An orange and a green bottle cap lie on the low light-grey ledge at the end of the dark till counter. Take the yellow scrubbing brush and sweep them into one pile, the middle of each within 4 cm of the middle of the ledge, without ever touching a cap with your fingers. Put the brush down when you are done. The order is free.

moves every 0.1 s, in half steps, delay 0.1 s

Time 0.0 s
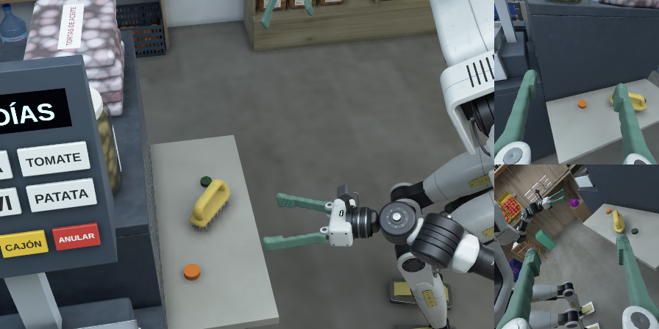C544 R528733645488526404413543522124e613723735 L513750472404521521523510597124e654761432

hold
L498502504502500498500
L495506510504498496500
L490512523507496491500
L483520536513494487500
L476528550516490480500
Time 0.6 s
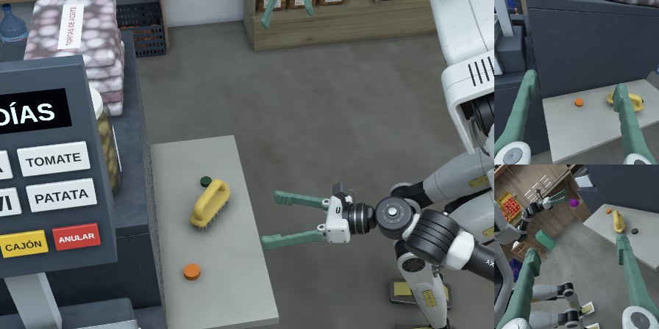C544 R529733646488526404413543522124e613723735 L511752475405524520522505597124e651761431

L471534561520488476500
L473536561520488476500
L475532556520488476500
L479528552518488478500e391456469
R500500500 L482526544515490483500e401446473
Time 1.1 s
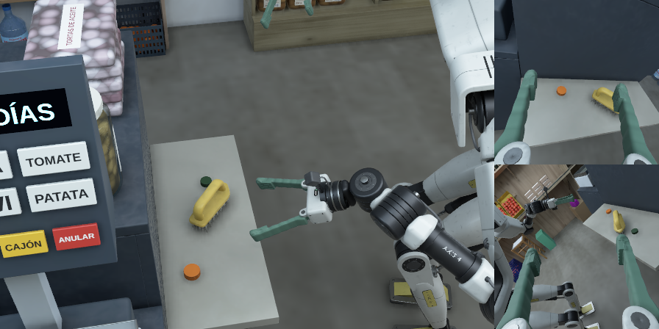C544 R529733646488526404413543522124e613723735 L504760490410540515509483598124e628759426

L485524535513490485500e410454482
L485522533511492485500e409468498
L485520533511492485500
L485520533511492485500
L485522533511490485500
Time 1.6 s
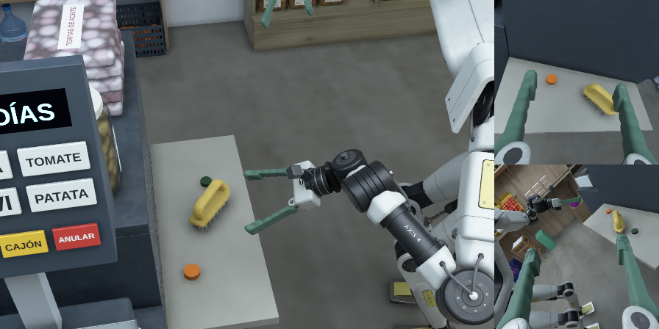C544 R529733645488526404413543522124e613723735 L500766500414550512497472596124e603751425

L487522533511490485500
L487520531511490487500
L486516525509490487500
L488514525507492487500e424466531
L488514525507492489500e429436512
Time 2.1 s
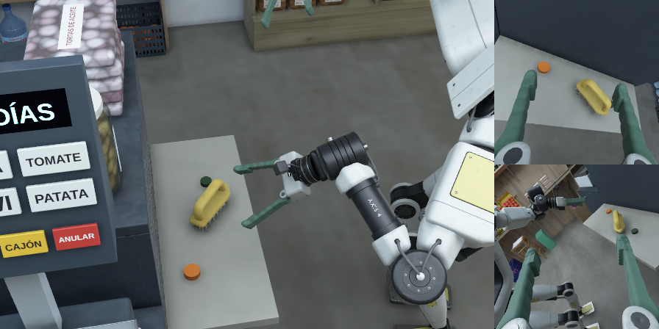C544 R528733646488526404413543522124e613723735 L496771509420559509484464592124e577748436

L490516523507492489500e436422506
L490514521507490489488e438422507
L490514523507490489500e437420518
L490516525507490487500e440424525
L488516525507490487500e447432531
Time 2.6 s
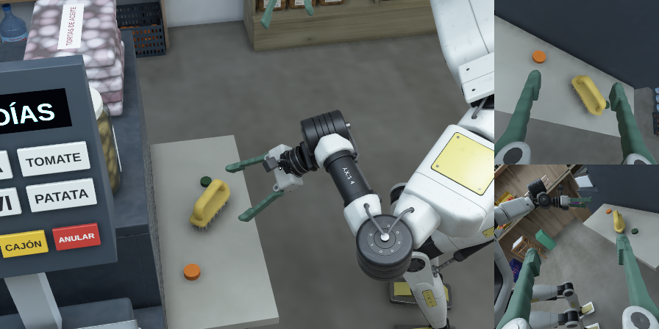C544 R529733645488526404413543522124e613723735 L493775516425566506473460588112e561728440

L488516527507490487500e453446534
L487522535509486485489e446446549
L482526546512478481500e436438572
L477528554512474477484e435444586
L477530556512472475500e444454589
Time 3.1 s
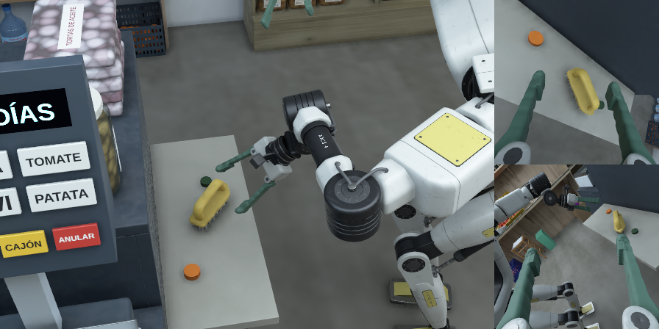C544 R528733645488526404413543522124e613723735 L488781526435576501453458578093e546713455

L481530554510472475484e453460586
L480528550510472477500e462458588
L480526550508470477486e466456589
L480528550506470477500e472460591
L482524546506472479489e478464592
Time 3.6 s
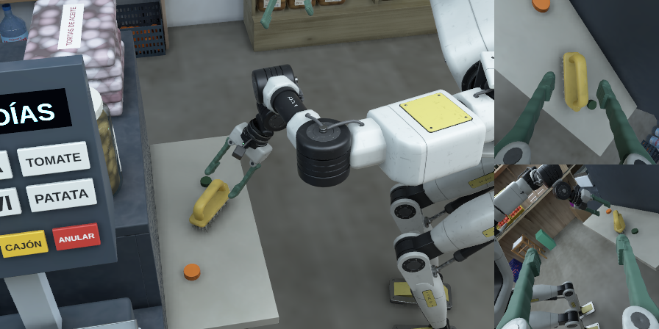C544 R529733645488526404413543522124e613723735 L483788538452587493428465560067e537704474

L483520540504474482500e485472582
L489516529503478486496e492482565
L494510521503486492500e496488543
L497506510502494496500e498492522
L498502504500498498500
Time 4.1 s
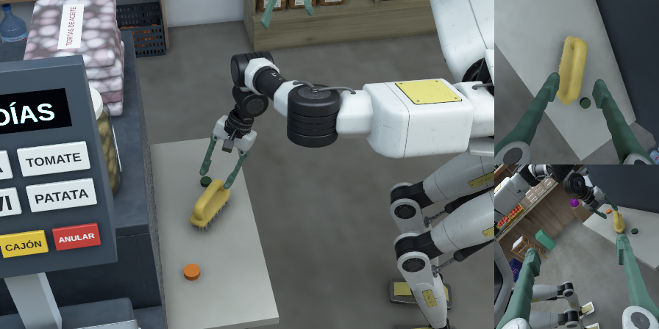C544 R528733646488526404413543522124e613723735 L480793547466593488414474543056e533697494

hold
hold
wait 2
L498510498
L492522497500500500495e500500504
L486540495e499498514
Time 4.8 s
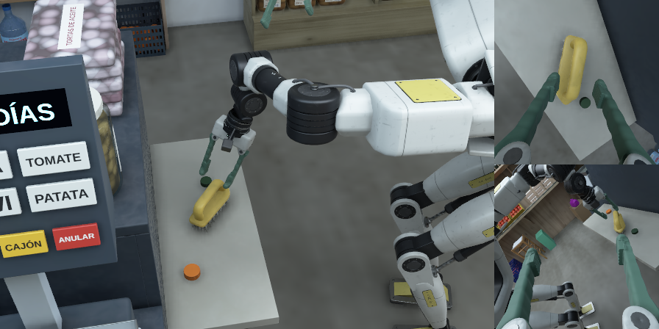C544 R529733646488526404413543522124e613723735 L479794547466593487413474543056e533697496

L479550494500502500490e499506514
L481552494e501520506
L485542493502500500495e500524502
L490530495
L492522499
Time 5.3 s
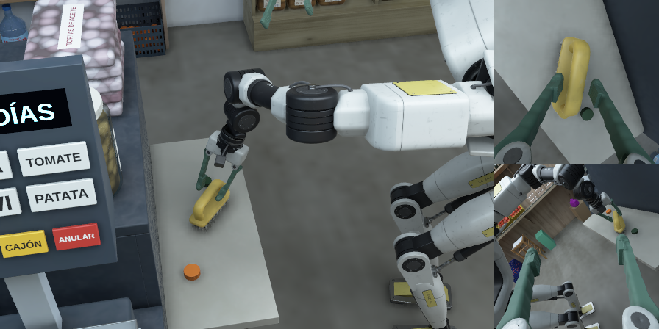C544 R528733645488526404413543522124e613723735 L475806545467594488413475543041e533701498

L494512501
L498504500
hold
hold
L500500500500500500460
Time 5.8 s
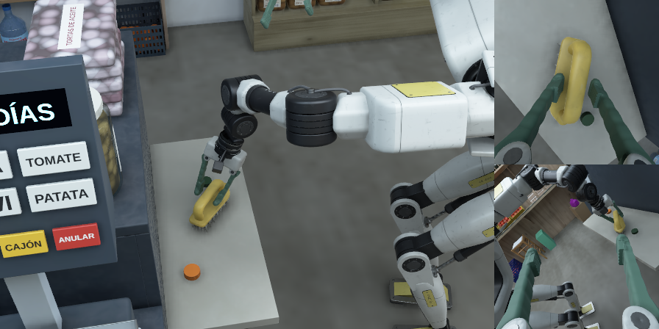C544 R528733646488526404413543522124e613723735 L474808545466593488413474543041e533702499

hold
hold
hold
hold
hold
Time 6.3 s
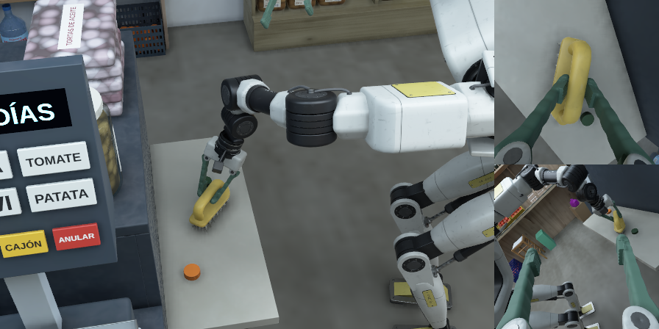C544 R528733646488526404413543522124e613723735 L474808545466593488413474543022e533702499

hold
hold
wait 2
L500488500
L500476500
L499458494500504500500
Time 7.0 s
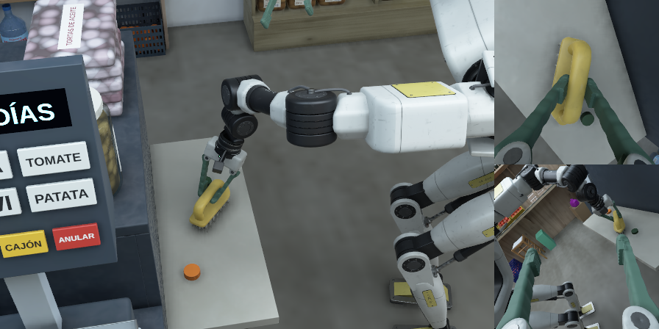C544 R528733646488526404413543522124e613723735 L474808545466593488414474543021e533702499

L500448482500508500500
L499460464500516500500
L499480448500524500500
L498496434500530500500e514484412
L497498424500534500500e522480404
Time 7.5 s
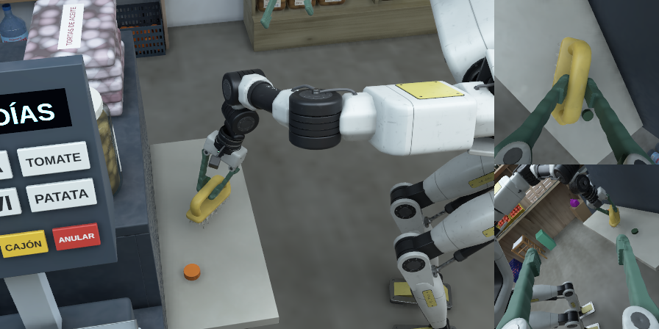C544 R529733646488526404413543522124e613723735 L474798538465593492419474553021e534695487

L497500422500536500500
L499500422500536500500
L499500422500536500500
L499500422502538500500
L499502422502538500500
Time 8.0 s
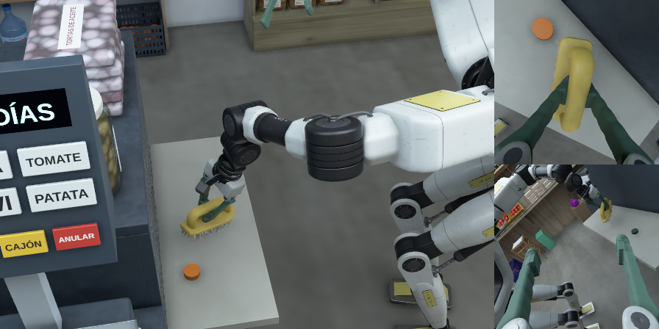C544 R528733646488526404413543522124e613723735 L473799515464593505443474578009e543692458

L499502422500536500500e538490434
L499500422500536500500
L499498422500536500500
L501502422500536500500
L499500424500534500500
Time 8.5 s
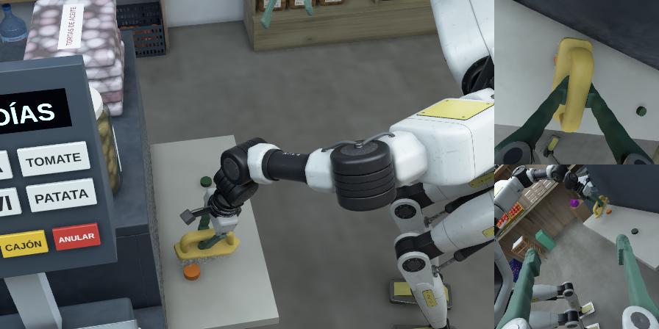C544 R528733646488526404413543522124e613722735 L473799494468593517473474593009e553692443

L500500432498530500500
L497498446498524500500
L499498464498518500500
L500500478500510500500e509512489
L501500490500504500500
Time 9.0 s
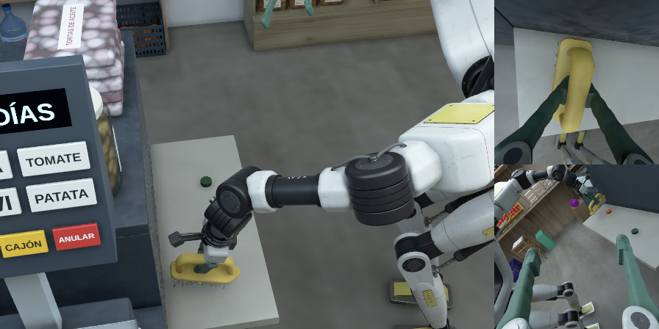C544 R528733646488526404413543522124e613723735 L473799480473593523495474597009e557693438

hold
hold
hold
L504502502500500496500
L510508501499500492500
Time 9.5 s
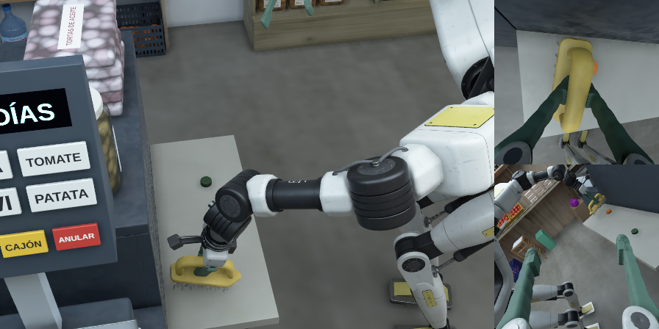C544 R528733646488526404413543522124e613723735 L473800479473593524496474597009e557693437

L522516502501498486500
L531524505502498480500
L535530505502498476500
L535530505500498476500
L528530504500500482500
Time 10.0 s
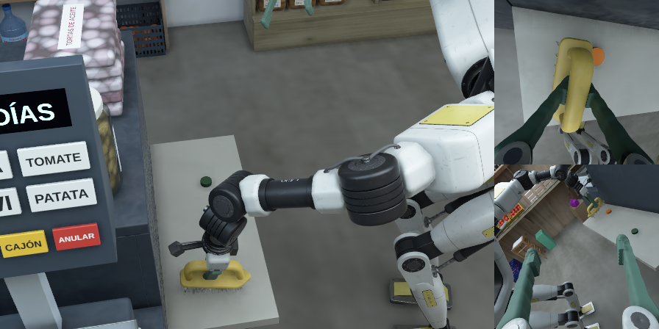C544 R529733646488526404413543522124e613723735 L479805480487596525491474596009e553695442

L520528504499500488500
L512526501499500494500
L508520501
L504512500
hold
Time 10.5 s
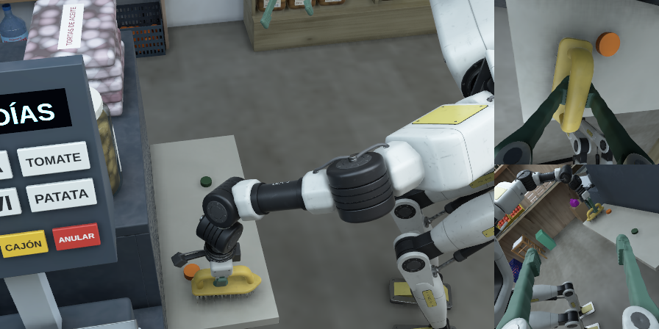C544 R528733646488526404413543522124e613723735 L484812481496597525488475596009e550699446

hold
L500498500
L500500500500500500522
hold
hold
hold
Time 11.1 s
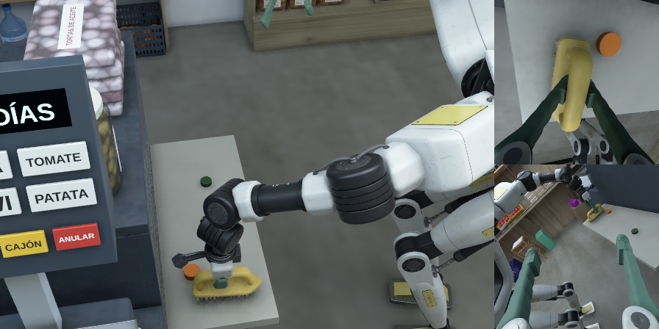C544 R529733646488526404413543522124e613723735 L484813481496597525488475596020e550699446

hold
hold
L502506498500500500514
L502504496498498502500
L505502493494498505509
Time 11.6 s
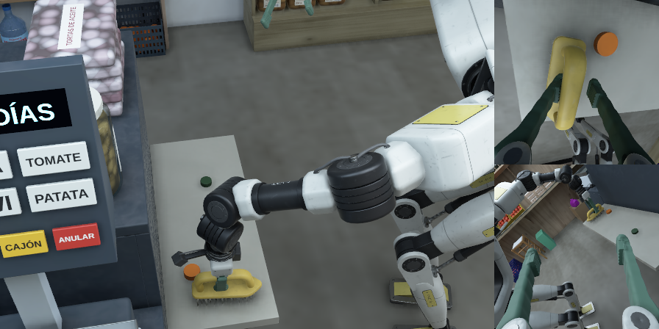C544 R529733646488526404413543522124e613723735 L484812481496597525488474596041e550699446

L507500493491498511500
L507494493488496519500
L507488493484494524500
L506484497482494526500
L504486498484494525500
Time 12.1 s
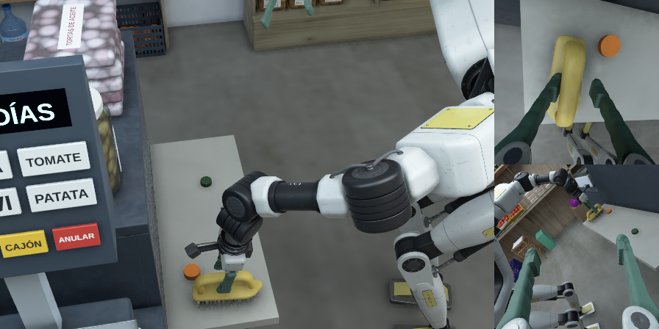C544 R529733646488526404413543522124e613723735 L486809480478597512487485598045e557696437

L504490498486496523500e522508476
L504494496489498515500
L502496498495498508500
L500498500498498504500
hold
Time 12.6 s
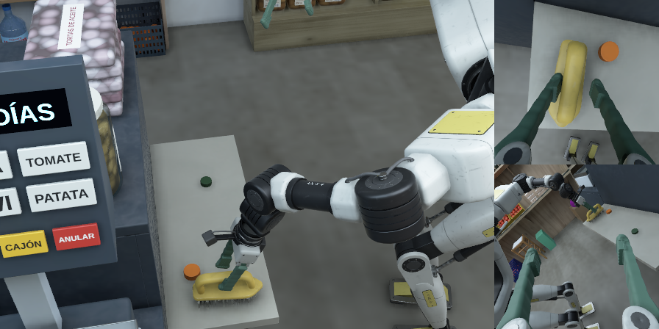C544 R529733645488526404413543522124e613723735 L486808479465594504486491599045e561697434

hold
hold
L501500494
L501500490500502500500
L501500488
L503500490
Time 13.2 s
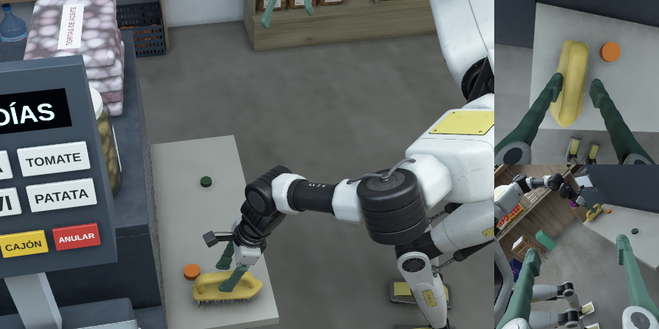C544 R529733646488526404413543522124e613723735 L486808477465594504487491599045e562697432

hold
L502500498
hold
L500500498500500500472
hold
hold
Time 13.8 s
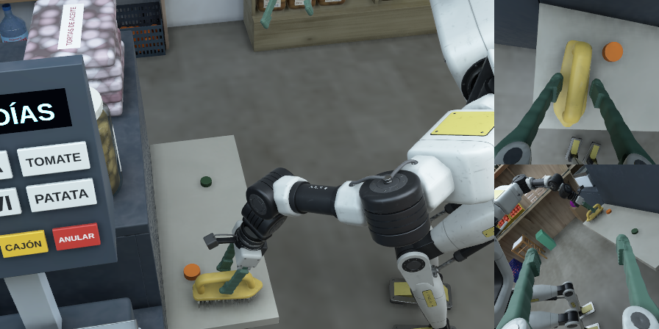C544 R529733646488526404413543522124e613723735 L487808476465594504487491599043e562697432

hold
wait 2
L500500500
hold
hold
L500490500
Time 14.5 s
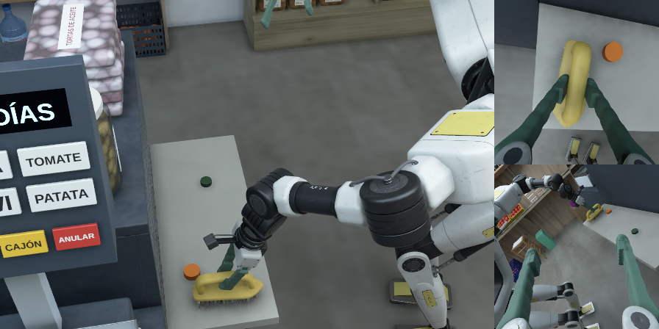C544 R529733646488526404413543522124e613723735 L487808476465594504487491599023e562697432

L498480500
L492462503500502500500
L486452503500506500500
L470460503500510500500
L454480504500514500500
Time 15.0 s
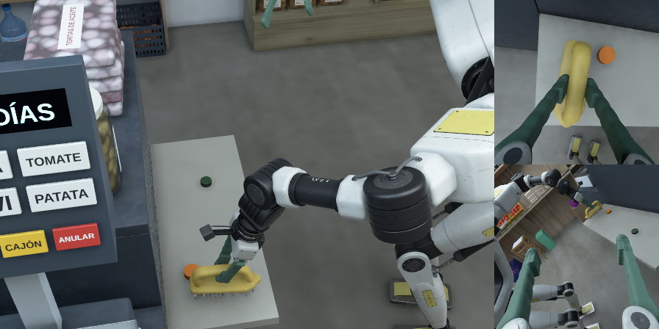C544 R529733646488526404413543522124e613723735 L483799477466594506491491599023e562693432

L446496507498516500500
L450502504498516502500
L464502503500512502500
L478500502
L490498501500502502500e491494509
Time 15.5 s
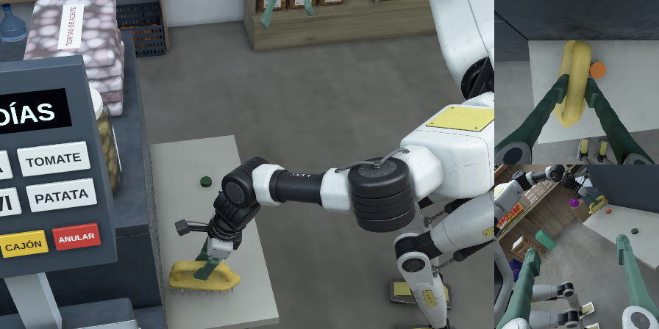C544 R528733646488526404413543522124e613723735 L473799478466594509503491600023e557694437

hold
hold
hold
hold
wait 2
Le502514496
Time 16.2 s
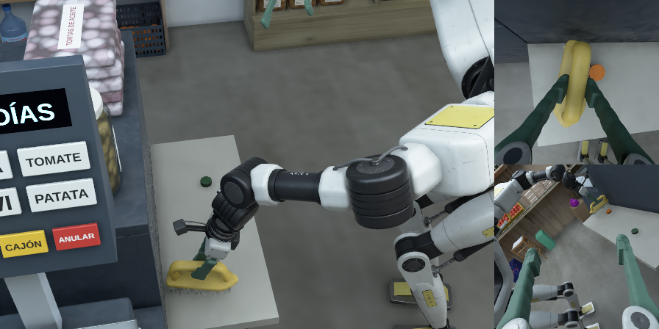C544 R528733646488526404413543522124e613723735 L472799478466593509503491600023e557693438

Le505524492
L500500500500500500500e503528494
Le505526493
Le504522496
L500500498e504522496
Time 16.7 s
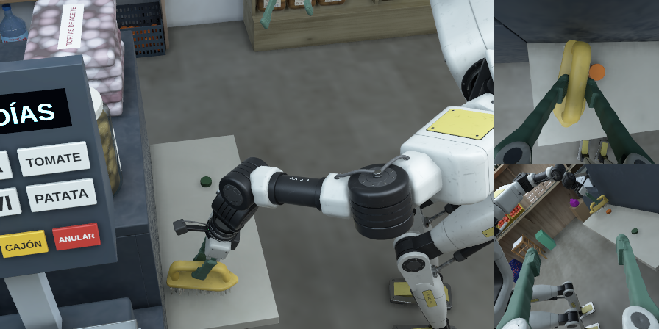C544 R528733645488526404413543522124e613723735 L472799478466594509503491600023e558698437

L500510500e502520498
L500524502
L499534506
L499538510
L498524522500504500500
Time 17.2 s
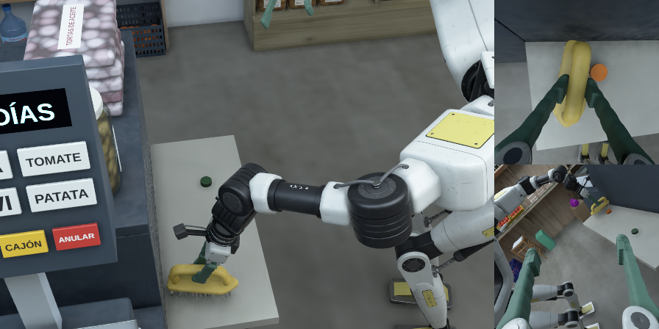C544 R528733645488526404413543522124e613723735 L472804478466594509503491600023e558704437

L495508537500510500500
L490498549500520500500
L491498553500528500500
L490498549500530500500
L496498545500526500500
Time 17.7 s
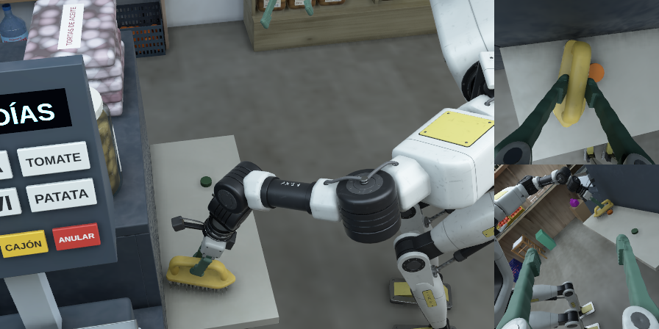C544 R528733646488526404413543522124e613723735 L470807490468594515519491598023e552706443

L502498540500516500500
L508498539
L510498549
L513498561e486496521
L516498567e482496526
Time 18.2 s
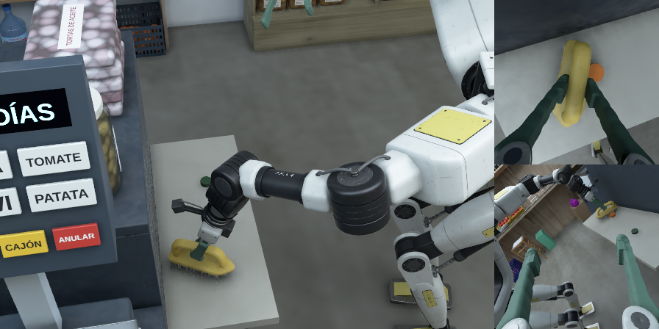C544 R529733646488526404413543522124e613723735 L471807500470594517529492595023e550706447

L516498569
L518498567502502500500
L516498563
L512500547
L509496531
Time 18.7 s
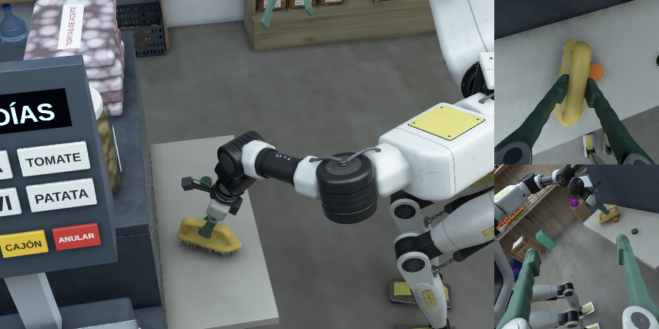C544 R528733646488526404413543522124e613723735 L475807518470594518530491595023e546707454

L503486512
L498474500
L496460502500498500500
L495452516500494500500
L496466549500490500500
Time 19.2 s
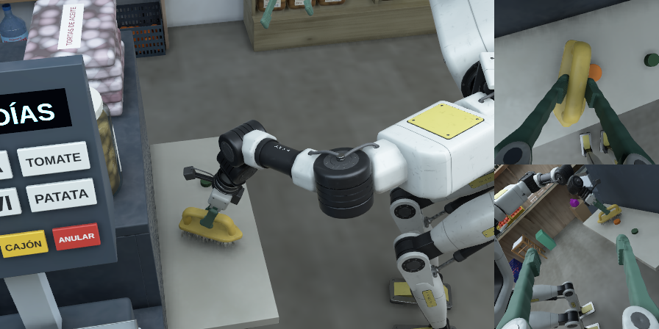C544 R528733645488526404413543522124e613723735 L476802522470594518529491595023e544704455

L497486575498488500500
L494498595498486500500
L493500605500484500500
L495502607500484500500
L495500607500484500500
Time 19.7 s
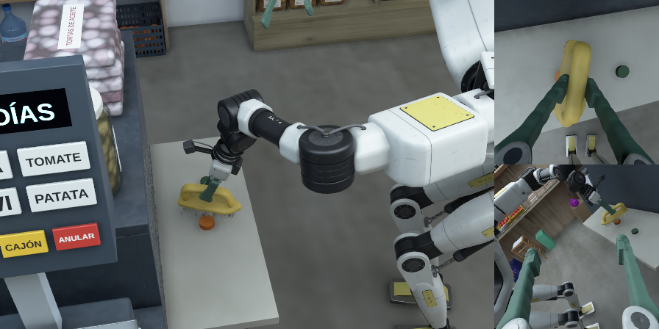C544 R528733645488526404413543522124e613723735 L474798542468594514518491598023e537704472

L494500609500484500500
L493502607500484500500
L495502607500482502500e495496623
L495500605500484502500e503492626
L494498595500486502500
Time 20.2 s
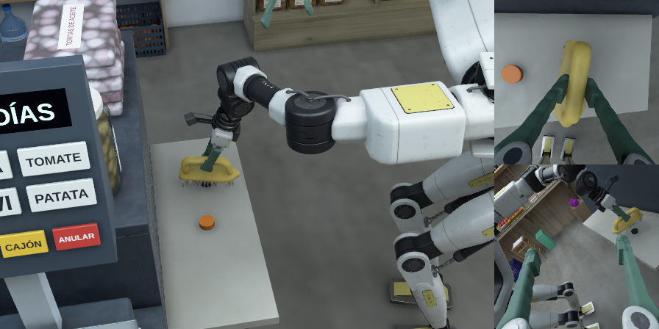C544 R528733646488526404413543522124e613723735 L472799570467594509502491600023e533706503

L497500579500488502500
L499500554500492502500
L499498532500494500500
L499498512
hold
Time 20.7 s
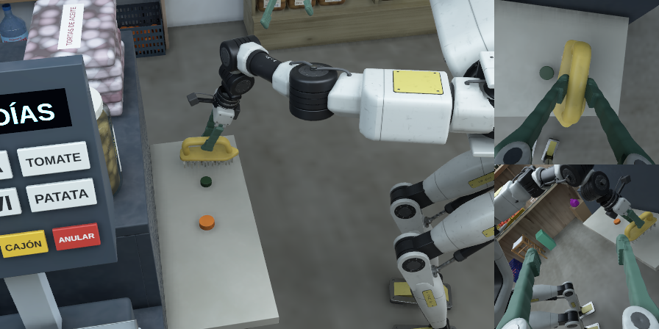C544 R528733646488526404413543522124e613723735 L472799589466594505492492599023e536706527

hold
hold
L500500500
L500510500
L500522498
